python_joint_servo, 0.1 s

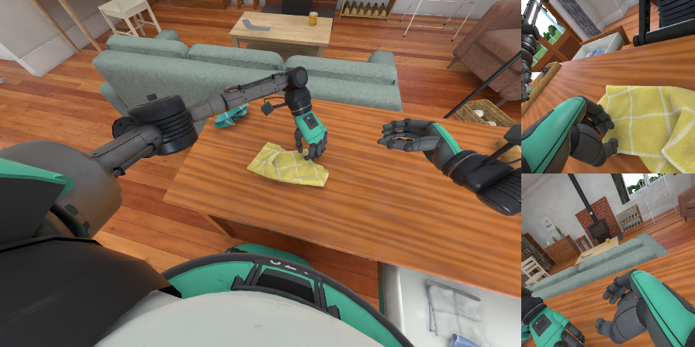R joints -2 80 -16 123 27 -6 115, 488 -200 933, 27 86 -43, 95 -30 0, 32, tips 15 23 124, 21 70 125, 4 70 125, -13 71 121, -28 73 109. L joints 70 14 -73 60 101 -83 -89, 484 -16 802, -2 -1 -100, 62 79 -2, 16, tips 16 -34 122, 21 -64 124, 4 -65 125, -13 -67 121, -27 -70 109. Torso joints 243. Base. Head 15 54. Camera 122 19 1277, 46 15 -87, 26 -97 -3
right.servo_j([-0.029, 1.404, -0.286, 2.147, 0.480, -0.105, 2.009])
right.gripper.move(0.032)
right.move_thumb(0.015, 0.023, 0.124)
right.move_index(0.021, 0.070, 0.125)
right.move_middle(0.004, 0.070, 0.125)
right.move_ring(-0.013, 0.071, 0.121)
right.move_little(-0.028, 0.073, 0.109)
left.servo_j([1.227, 0.244, -1.280, 1.050, 1.763, -1.448, -1.547])
left.gripper.move(0.016)
left.move_thumb(0.016, -0.034, 0.122)
left.move_index(0.021, -0.064, 0.124)
left.move_middle(0.004, -0.065, 0.125)
left.move_ring(-0.013, -0.067, 0.121)
left.move_little(-0.027, -0.070, 0.109)
torso.move(0.243)
base.move(0.000, 0.000, 0.000)
head.move(0.263, 0.942)

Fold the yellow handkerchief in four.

right.servo_j([-0.028, 1.404, -0.288, 2.147, 0.480, -0.105, 2.009])
left.servo_j([1.227, 0.244, -1.280, 1.049, 1.763, -1.447, -1.548])
left.gripper.move(0.025)
left.move_thumb(0.015, -0.027, 0.124)
left.move_index(0.021, -0.067, 0.126)
left.move_middle(0.004, -0.067, 0.125)
left.move_ring(-0.013, -0.067, 0.122)
